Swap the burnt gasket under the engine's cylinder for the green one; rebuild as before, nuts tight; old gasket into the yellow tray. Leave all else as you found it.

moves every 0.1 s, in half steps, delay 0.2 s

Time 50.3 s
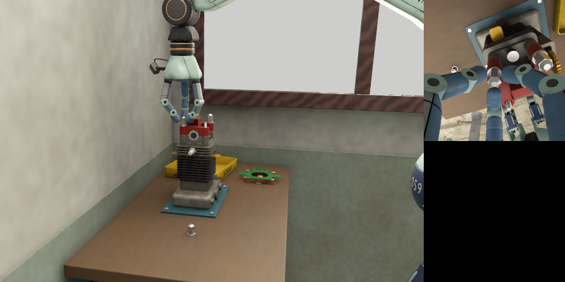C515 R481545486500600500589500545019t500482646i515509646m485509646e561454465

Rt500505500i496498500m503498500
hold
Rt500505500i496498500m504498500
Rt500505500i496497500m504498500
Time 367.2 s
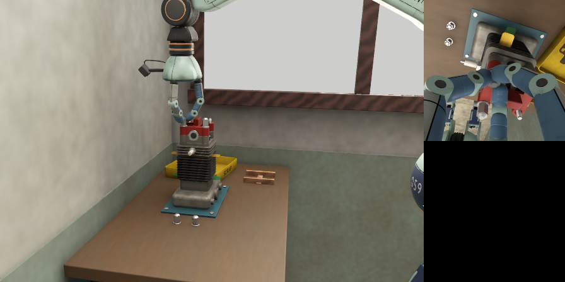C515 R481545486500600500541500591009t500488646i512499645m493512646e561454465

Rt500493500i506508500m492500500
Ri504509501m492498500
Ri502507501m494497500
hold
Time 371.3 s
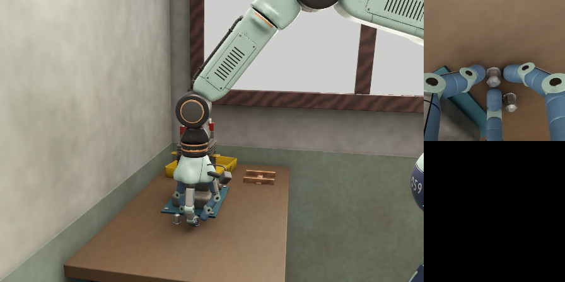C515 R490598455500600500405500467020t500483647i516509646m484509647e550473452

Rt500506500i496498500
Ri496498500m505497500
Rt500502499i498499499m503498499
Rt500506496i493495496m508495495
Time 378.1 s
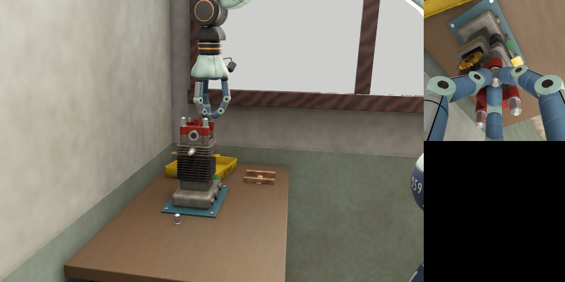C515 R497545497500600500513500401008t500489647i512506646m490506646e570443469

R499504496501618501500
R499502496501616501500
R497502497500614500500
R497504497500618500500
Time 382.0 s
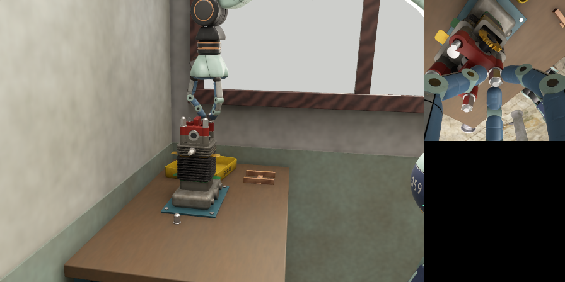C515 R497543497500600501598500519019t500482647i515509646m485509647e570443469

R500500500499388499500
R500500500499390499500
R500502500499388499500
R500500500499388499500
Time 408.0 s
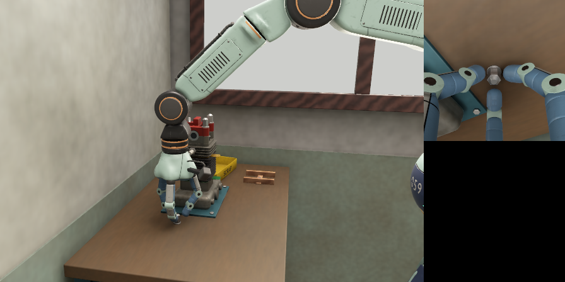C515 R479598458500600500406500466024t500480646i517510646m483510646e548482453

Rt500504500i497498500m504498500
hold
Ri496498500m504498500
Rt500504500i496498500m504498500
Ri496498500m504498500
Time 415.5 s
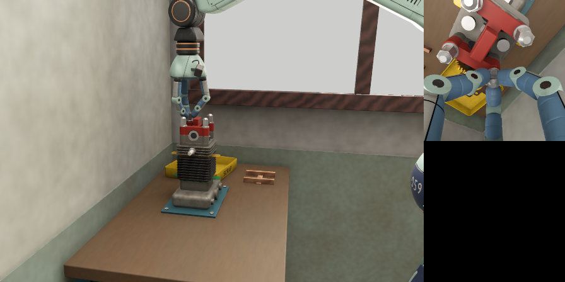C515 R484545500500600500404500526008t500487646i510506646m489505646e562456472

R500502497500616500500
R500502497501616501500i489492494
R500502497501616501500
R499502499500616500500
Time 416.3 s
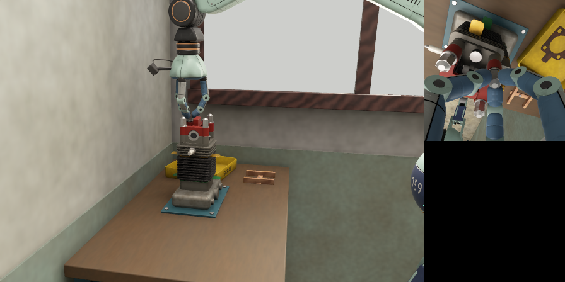C515 R484545500500600500553500585009t500488645i510507646m490507646e562456472

R499502499500614500500
R497502497500614500500
R499502499501608501500i487493492m511492493
R499502499501566501500
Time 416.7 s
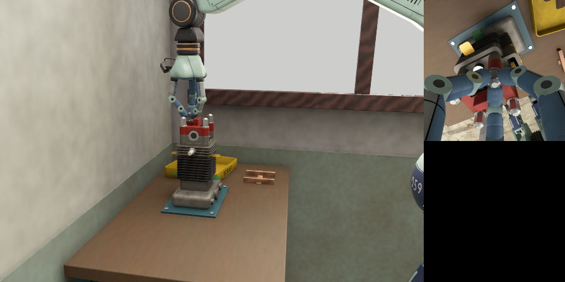C515 R484545500500600500599500513008t500488645i511506646m490507646e562456472

R499502499500522500500
hold
hold
Rt500504498i493496497m506496497
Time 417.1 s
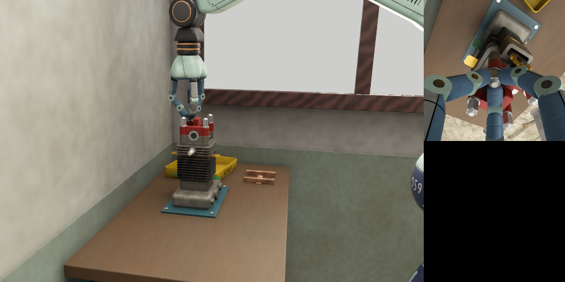C515 R484545499500600500599500483009t500487646i511506646m490507646e562456472

Rt500499500i500500501m501500500
Rt500498500i502501500m498501500
Rt500497500i502502500m497501500
hold
Rt500499500
R500498500500492500500
R500494500500478500500i500500499
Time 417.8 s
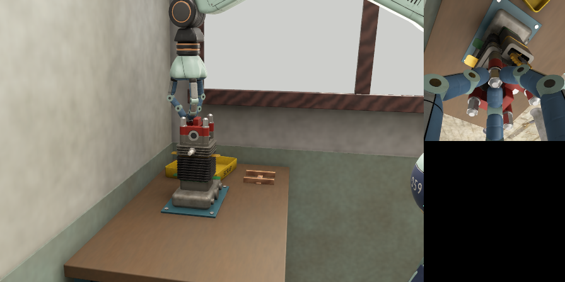C515 R484545499500600500599500484015t500484646i514508647m488508646e562456471

R500490500500452500500
R500488500499418499500
R500490500499396499500
R500494500499388499500m499501500
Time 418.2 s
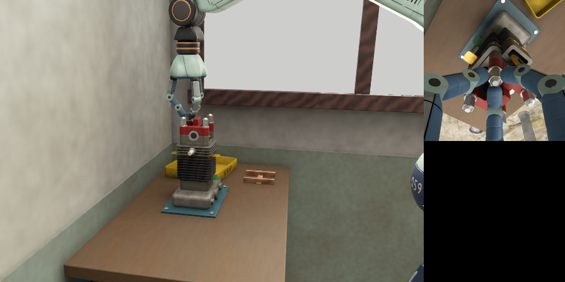C515 R484544499500600500599500511015t500484646i514508646m487508646e562455471

R500498500500388500500t500499500i501500500m498501500
R500500500500390500500t500499501i501501501
R500500500499388499500t500498501
R500502500499386499500i501501501m499500501
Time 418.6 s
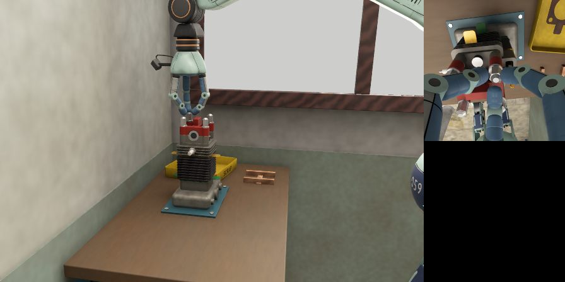C515 R484543499500600501559500581016t500484646i514508646m486508646e562455471

R500502500499390499500
R500500500499390499500m499500500
R500500500499388499500
R500500500497388500500
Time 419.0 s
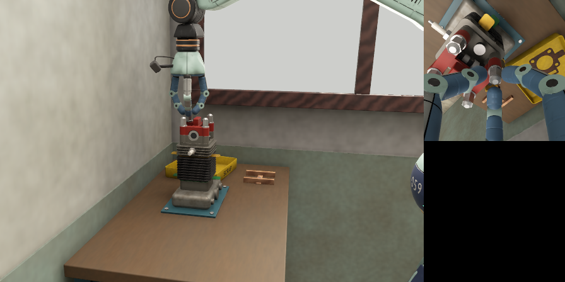C515 R484543499500600501477499597019t500482647i515509647m485509647e562455471

R500500500497386500500
R500500500499388499500
R500500500500390500500
R500500500500390500500
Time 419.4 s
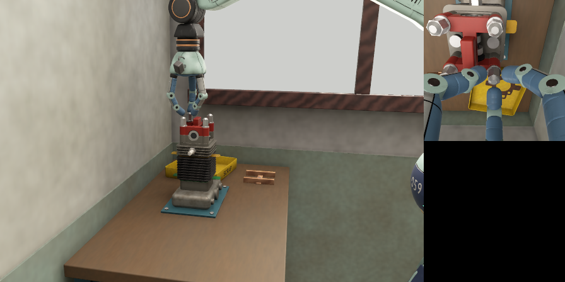C515 R484543499500600500411500546019t500482647i515509647m485509646e562455471

R500500500499390499500
R500500500499388499500
R500500500499388499500
R500500500499390499500
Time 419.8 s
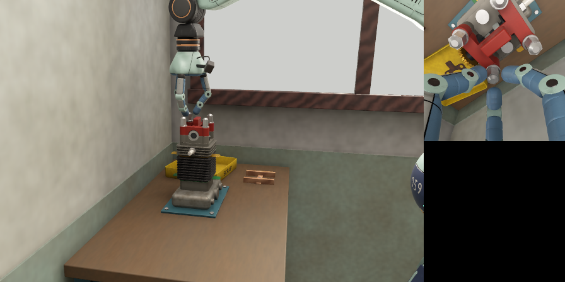C515 R484543499500600500407500464019t500482647i515509647m485509646e562455471

R500502500500386500500
R500504500500390500500
R500508500499388499500
R500512500499388499500
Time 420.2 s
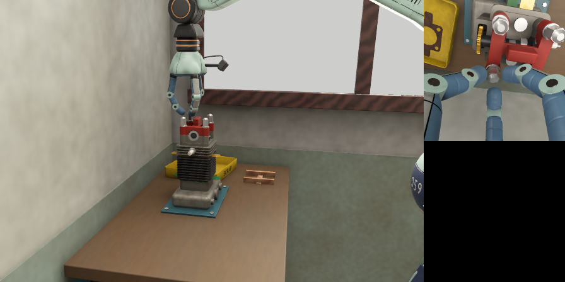C515 R484543499500600500465500406019t500482647i515509647m485509646e562455471

R500510500500412500500
R500504500500460500500
R500500500500490500500
hold
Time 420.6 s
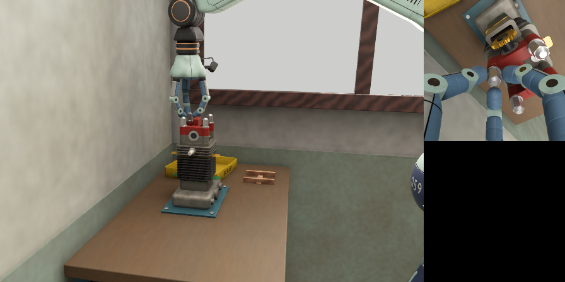C515 R484545499500600500534500406019t500482647i515509647m485509646e562456471

hold
Rt500505500i496497500m504498500
hold
Rt500505500i496497500
Rt500500499i495497500m504498500
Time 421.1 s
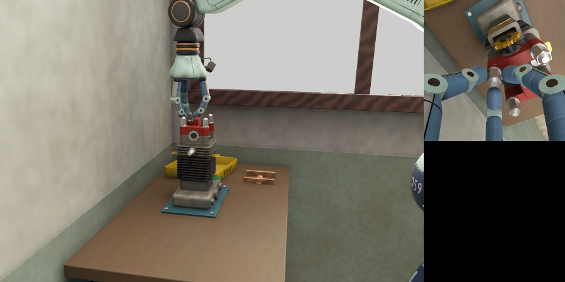C515 R484545499500600500535500406016t500484647i514508647m486508646e562456471

Rt500500499i499500499m504498500
Ri500500499m504498500
Rt500503499i495497498m502499499
Rt500508497i489493495m507496495
Rt500510495i485492492m510494493
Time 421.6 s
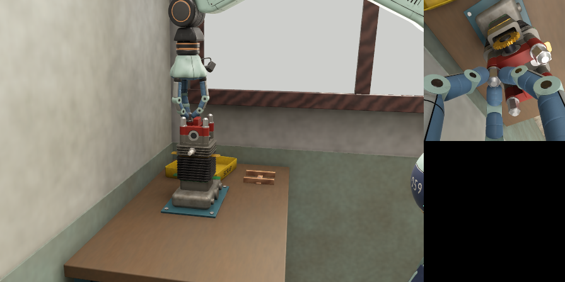C515 R484545499500600500535500406011t500485646i512507647m490506647e562456471

Rt500509496
R500500500500510500500i487493493
R500500500500528500500
R500500500500554500500
R500500500501586501500i488492493
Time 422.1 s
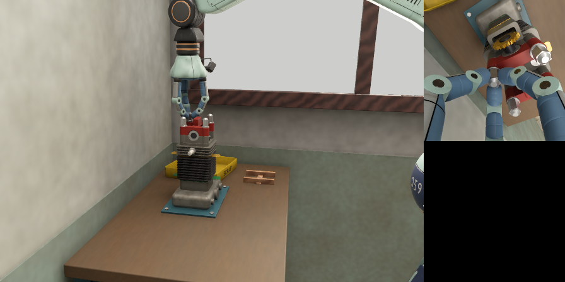C515 R484545499500600500529500404009t500486646i511506647m490505646e562456471

R500500500501606501500t500509496i487492493m511494494
R500498500501610501500t500511495i486491491m513493492
R500500500500610500500t500512494i484490490m515493491
R501500499500610500500t500513494
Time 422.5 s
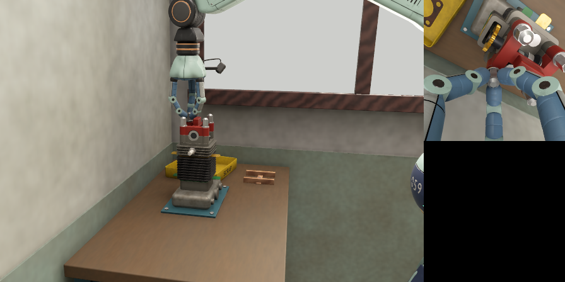C515 R484545499500600500464500407009t500486646i510506647m490505646e562456471

R501500499501612501500
R501500499501610501500
R500500497500610500500
R500500497500610500500m516492490
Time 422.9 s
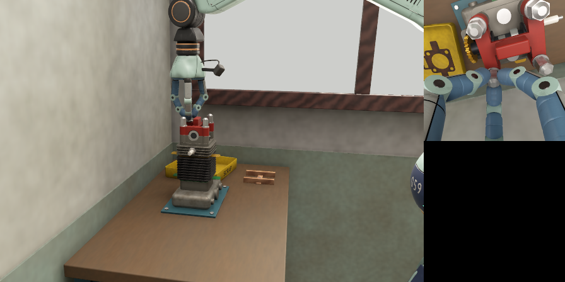C515 R484545500500600500406500465008t500487646i510506647m490505646e562456471

R500500497501610501500
R500500497501610501500
R500500497500610500500
R499500496500612500500
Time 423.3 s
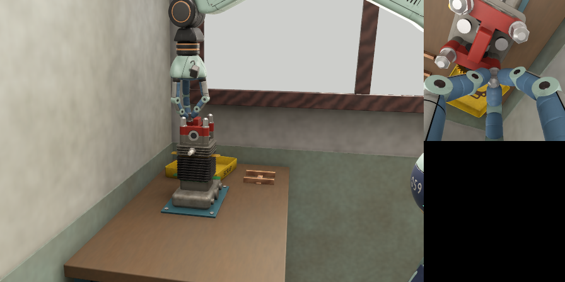C515 R484545500500600500411500546008t500487646i510506647m490506646e562456472

R499500496501612501500
R499500496501610501500
R499500496501608501500
R499500496501610501500
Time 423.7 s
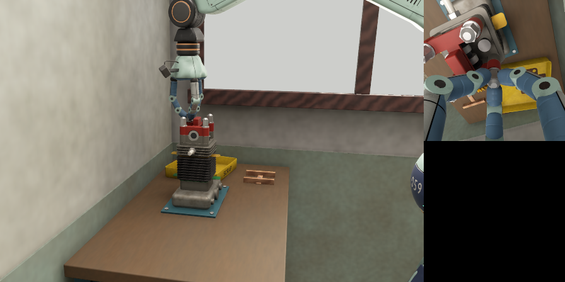C515 R484545500500600500476500597008t500488646i510507647m490506646e562456472

R497500497500610500500
R497500497500612500500
R497500497501612501500
R497500497501610501500
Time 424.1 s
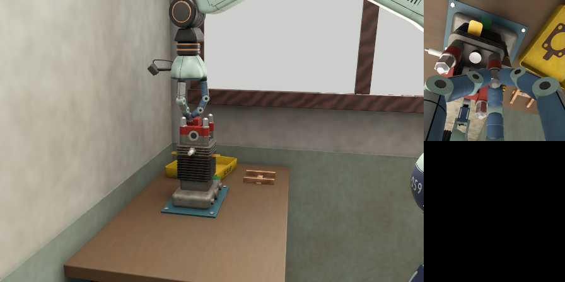C515 R484545500500600500557500582008t500488646i510507647m490507646e562456472

R499500499501612501500
R499500499501612501500
R499500499500584500500
R499500499500540500500
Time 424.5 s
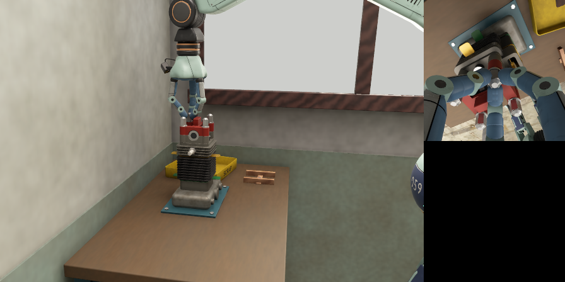C515 R484545500500600500599500512008t500488646i510507647m491506646e562456471

hold
hold
R499500499500500500500t500508496i487491493m512493493
Rt500503499i496497498m504497498
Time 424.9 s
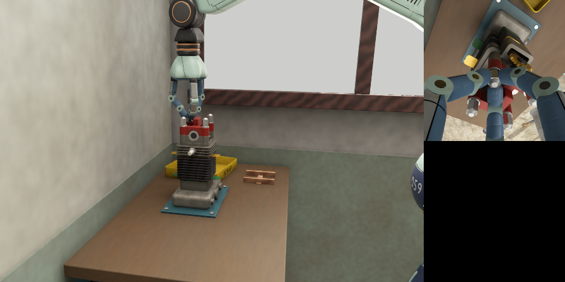C515 R484545499500600500599500483009t500487646i511507647m491507646e562456472

Rt500499500i501500500m499501500
Rt500497500i502501500m497502500
Rt500496500i503502500m496502500
hold
Ri502501499m498501500
Ri502501499
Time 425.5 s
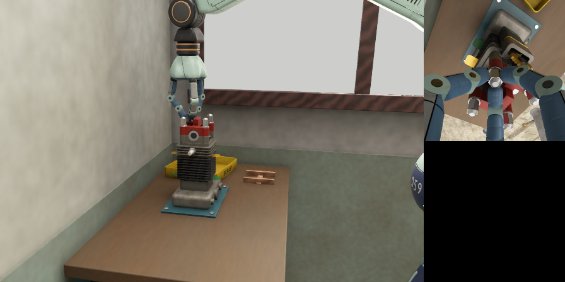C515 R484545499500600500599500484017t500484647i514509648m487509646e562456471

R500498500500498500500m499500500
R500496500500486500500t500499500i501500500m498500500
R500494500500468500500
R500492500500434500500
R500488500499404499500
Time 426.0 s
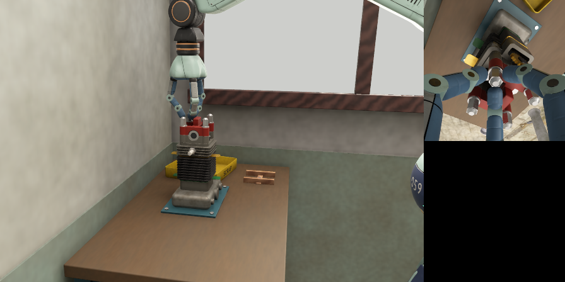C515 R484545499500600500600500492019t500483647i516509647m486509646e562456471

R500492500499392499500
R500498500499388499500
R500500500499386499500
R500500500499388499500
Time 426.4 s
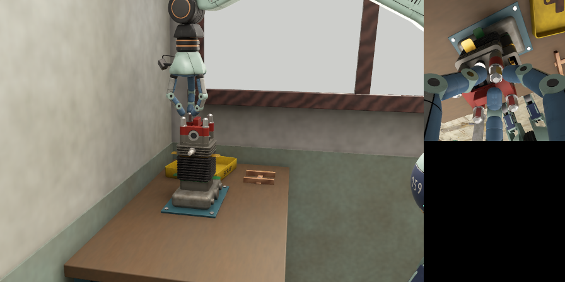C515 R484543499500600500581500559020t500482647i516509647m485509646e562455471

R500500500499388501500
R500500500499390501500
R501500501499390499500
R500502500499390499500
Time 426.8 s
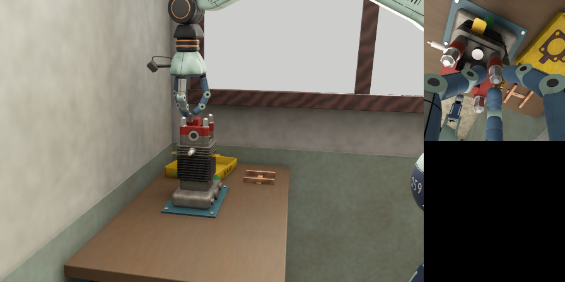C515 R484543499499600500508500600020t500482647i516509647m485509646e562455471

R500502500499390499500
R500500500499388499500
R500500500499388499500
R500500500500388500500
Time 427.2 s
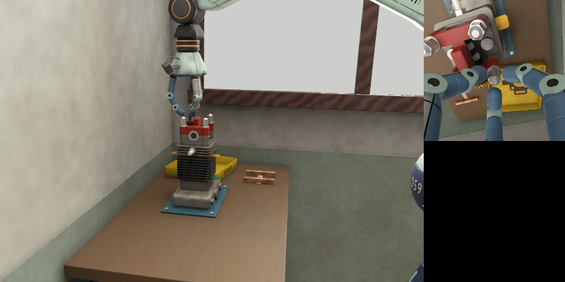C515 R484543499500600500431500572020t500482647i516509647m485509646e562455471

R500500500500388500500
R500498500499390499500
R500500500499388499500
R500500500499388499500
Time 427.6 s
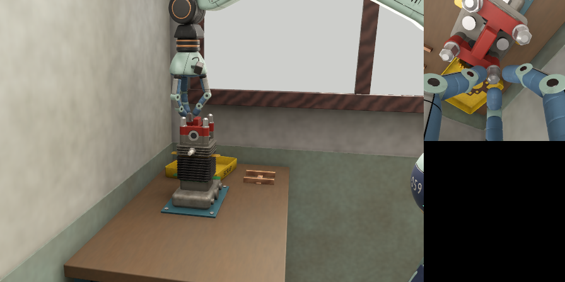C515 R484543499500600500400500495020t500482647i516509647m485509646e562455471

R500500500499390499500
R500500500499388499500
R500504500500388500500
R500506500500388500500
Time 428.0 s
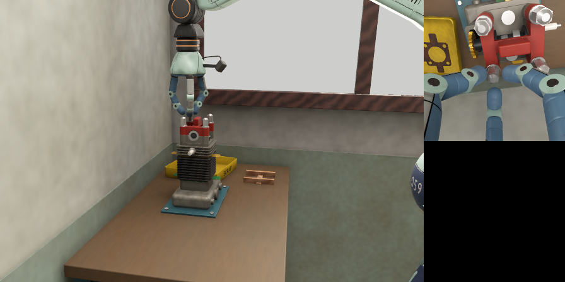C515 R484543499500600500437500422020t500482647i516509647m485509646e562455471

R500508500499388499500
R500510500499398499500
R500508500500436500500
R500502500500476500500
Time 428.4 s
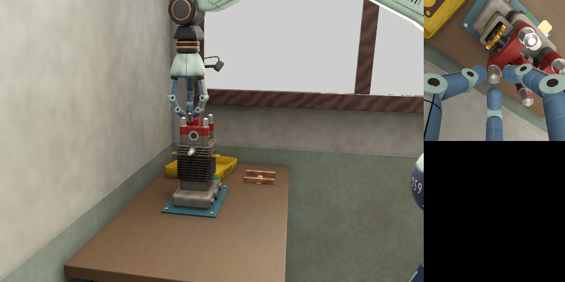C515 R484544499500600500516500401020t500482647i516509647m485509646e562456471

hold
R500500500
Rt500505500i495497500m503498501
hold
